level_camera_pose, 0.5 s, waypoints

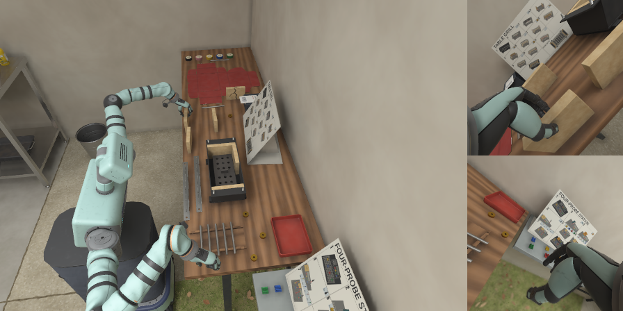R -87 975 424, 0 100 0, 98 0 -22, 31, tips 13 9 104, 13 69 105, 5 37 62. L -287 1081 1391, 0 100 0, -100 0 -8, 18, tips 13 -24 104, 18 -55 105, 3 -55 105. Base. Camera 2026, 0 72 70, 100 0 0
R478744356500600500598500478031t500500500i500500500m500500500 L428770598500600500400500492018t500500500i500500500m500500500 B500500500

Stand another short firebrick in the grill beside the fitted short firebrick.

Rm500500499 L428770598500600500400500492001t505462480i499526488m501514494
